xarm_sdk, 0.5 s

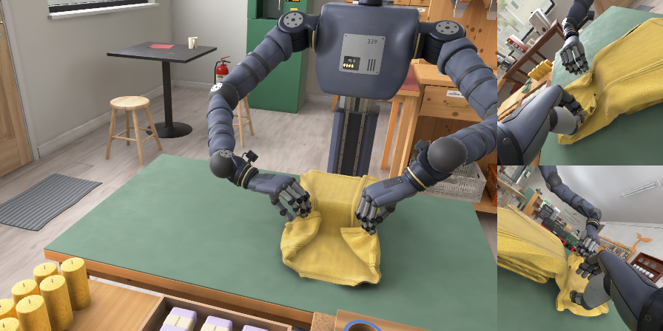R 584 -69 54, 9 61 -79, 11 78 61, 35, tips 15 22 124, 21 72 126, 4 72 126, -13 73 122, -28 74 109. L 606 108 76, 1 -5 -100, -21 98 -5, 0, tips 15 -48 120, 16 -61 126, 3 -54 123, -13 -52 122, -28 -54 109. Base. Camera 1445 77 583, -86 -28 -43, -32 95 3
right.set_servo_cartesian([583.8, -69.3, 53.6, 142.2, 0.1, 172.0])
right.set_gripper_position(307)
right.move_thumb(14.9, 22.1, 124.1)
right.move_index(20.7, 72.1, 125.8)
right.move_middle(3.8, 71.6, 125.6)
right.move_ring(-12.6, 72.6, 121.7)
right.move_little(-27.8, 74.0, 109.2)
left.set_servo_cartesian([605.9, 108.4, 76.5, -177.0, 0.1, -168.1])
left.set_gripper_position(0)
left.move_thumb(15.2, -48.3, 120.0)
left.move_index(16.3, -61.1, 125.8)
left.move_middle(3.0, -54.3, 123.3)
left.move_ring(-12.6, -52.3, 121.9)
left.move_little(-27.6, -54.1, 109.3)
base.move(0.0, 0.0, 0.0)

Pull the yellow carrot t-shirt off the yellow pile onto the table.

right.set_servo_cartesian([585.0, -71.5, 30.7, 143.2, 0.2, 172.6])
right.set_gripper_position(309)
right.move_thumb(15.3, 21.9, 124.8)
right.move_index(20.6, 72.2, 125.8)
right.move_middle(3.9, 71.7, 125.6)
right.move_ring(-12.6, 72.8, 121.6)
right.move_little(-27.7, 74.3, 109.1)
left.set_servo_cartesian([605.9, 108.4, 76.4, -177.0, 0.1, -168.1])
left.set_gripper_position(4)
left.move_thumb(19.4, -69.6, 107.8)
left.move_index(19.4, -38.1, 116.7)
left.move_middle(4.0, -48.8, 120.4)
left.move_little(-27.5, -54.7, 109.3)
